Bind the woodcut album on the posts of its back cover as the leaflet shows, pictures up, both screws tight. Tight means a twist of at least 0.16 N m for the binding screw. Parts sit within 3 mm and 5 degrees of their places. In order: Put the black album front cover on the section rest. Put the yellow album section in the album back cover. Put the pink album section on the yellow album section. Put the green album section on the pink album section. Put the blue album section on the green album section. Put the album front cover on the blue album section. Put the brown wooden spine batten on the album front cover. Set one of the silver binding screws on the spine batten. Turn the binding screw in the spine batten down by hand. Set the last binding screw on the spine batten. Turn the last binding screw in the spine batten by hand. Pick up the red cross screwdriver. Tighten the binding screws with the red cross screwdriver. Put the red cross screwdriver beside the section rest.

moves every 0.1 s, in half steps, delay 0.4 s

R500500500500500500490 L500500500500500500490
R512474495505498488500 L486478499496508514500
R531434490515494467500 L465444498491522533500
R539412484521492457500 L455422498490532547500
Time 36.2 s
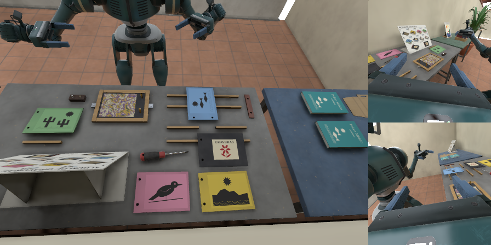C559 R390620424599507513513500401110e327660477 L508618441426510434435516574110e541669526

R536406481526490456500 L456416500492536553500
R529408479530490457500 L466414502495536553500
R524412475534490459500 L474416503499536552500
R520418471536490462500 L483420501504536551500
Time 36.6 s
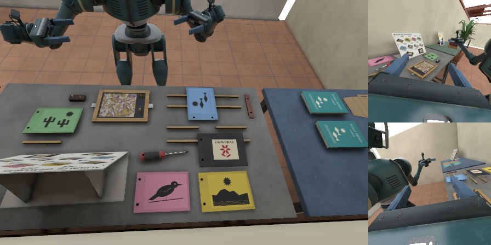C559 R394611422598491516516505401100e329662473 L503611441419495442442509581100e541670522

R519426466540488464500 L489424496506538552500
R518434459543488467500 L492428491512538549500
R519442454544488472500 L494432484518538547500
R521450449545488476500 L497438477521538545500
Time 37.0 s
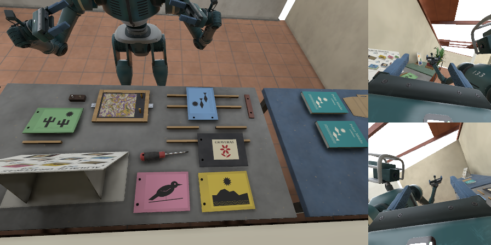C559 R400592417589458517527520406100e338665463 L497592441415460465466492594100e540673508

R525460446548488479500 L497446468526540541500
R528470443548488483500 L494452458531540537500
R533480442549488488500 L489460449535538533500
R537490441549488491500 L480468441540538529500
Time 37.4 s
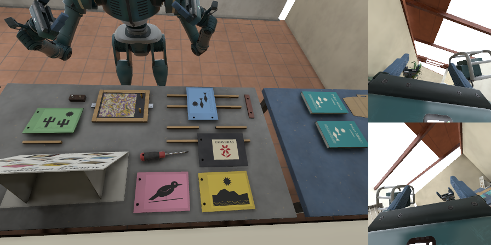C559 R404578408576435508543539419100e346666456 L495577439427434483500475597100e536674493

R541500443552488494500 L472478435543538527500
R533504458539490497500 L476488449532528517500
R515502480517496499500 L489496478516512507500
L499500496
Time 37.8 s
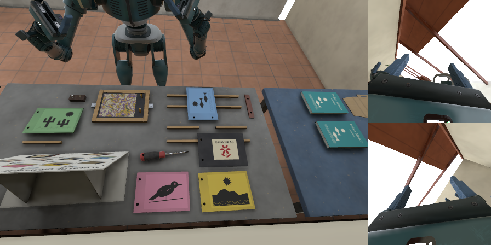C559 R410572396567427490556559441100e349664451 L493567429442420485537458583100e533673482

hold
hold
R488500476510510497500 L521496478509490508500
R468500439524526488500 L554492443523478525500
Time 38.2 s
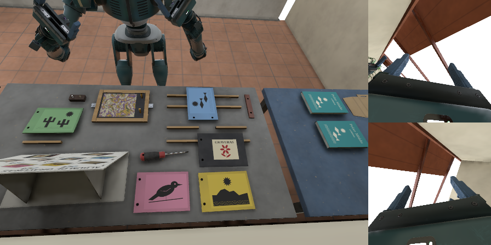C559 R416572388566428478561568459100e348661448 L489565421447418479555448566100e533670475

R453504414533536483500 L577496424532468536500
R443510409534538482500 L587504420536466538500
R437518417534538482500 L592516427536466538500
R432526424537540482500 L596526434537466539500
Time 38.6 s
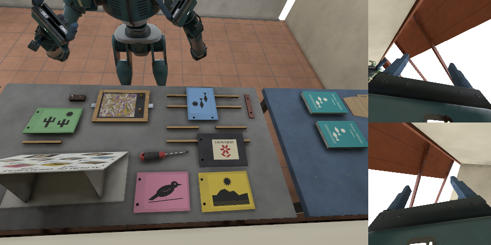C559 R414572385563428470560569459100e348661448 L492564417452417472554447566100e533670476

R429534429537540482500 L588536440537468539500
R425540437537540482500 L575544446536474538500
R461544447539524484500 L524544441537492529500
R524542460541500487500 L457536432537518519500
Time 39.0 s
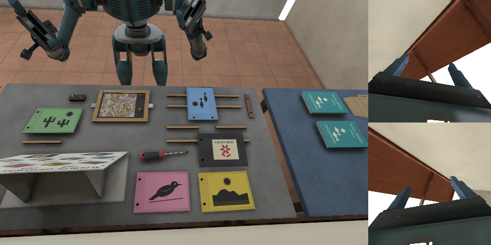C559 R401575366540433438558571460100e348661448 L511566401486419443553445564100e533670476

R572544471542484491500 L415534428537534511500
R592548479544476497500 L401538434539536507500
R595556489545474504500 L400546445541534503500
R590564499546474509500 L398554455543534498500
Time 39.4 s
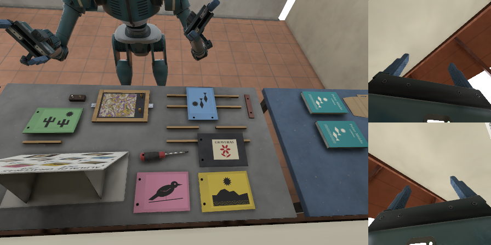C559 R390583354517450415559574469100e347660447 L520574388509438422560441554100e534668474

R583572509547476510500 L400566463547532495500
R576578517548478515500 L405576472549530491500
R568582527548478520500 L412584487551528486500
R558586535547478523500 L421594498553528482500
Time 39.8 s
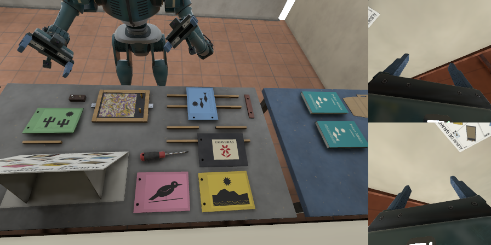C559 R410594350532479407563578504100e346651440 L499583375489463408572433518100e540658466

R544588544546480524500 L431600510555526478500
R532590549546482527500 L444604520555522475500
R519588554545484530500 L461604532554518474500
R506584560544484531500 L476602540554516474500
